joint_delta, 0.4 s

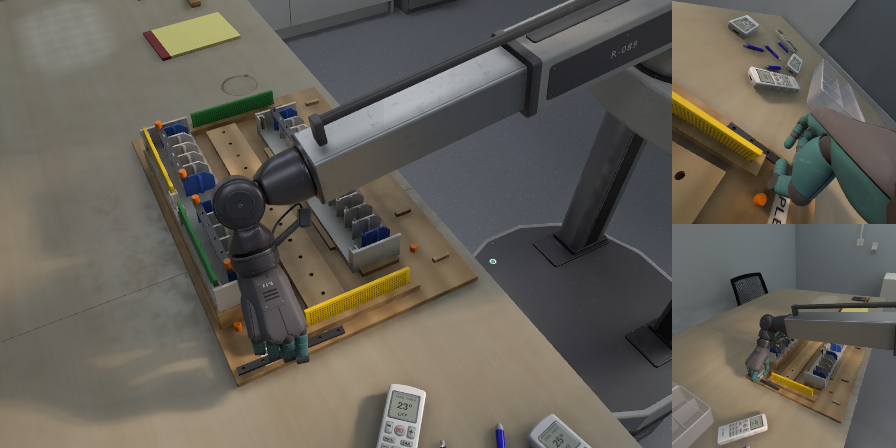R joints 2 80 300 37 -82 -96, 807 78 30, 0 -1 -100, 5 100 -1, 5, tips 18 31 104, 18 64 105, 6 36 87, -9 31 78, -18 32 70. Torso joints 621. Base. Camera 949 524 774, -31 -62 -73, -89 46 -1

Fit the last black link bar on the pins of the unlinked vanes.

R500492504503500494499t500499500i500500500m500501500r500500499l501500500 B500500500
